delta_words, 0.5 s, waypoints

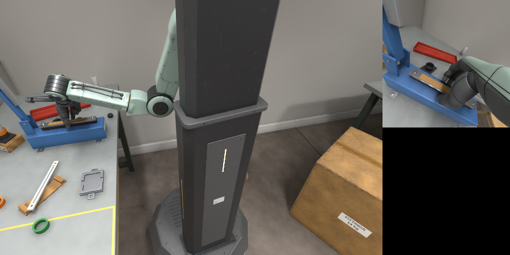R -532 607 769, -17 98 -4, -23 0 97, 40, tips 19 26 149, 31 86 150, 8 86 150, -13 48 79. Base. Camera 1508, 0 65 76, 100 0 0

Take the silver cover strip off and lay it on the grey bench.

R down 1 tipaway 1 tipright 2 close 15t500509500i500493500m500492500r500500500 B500500500
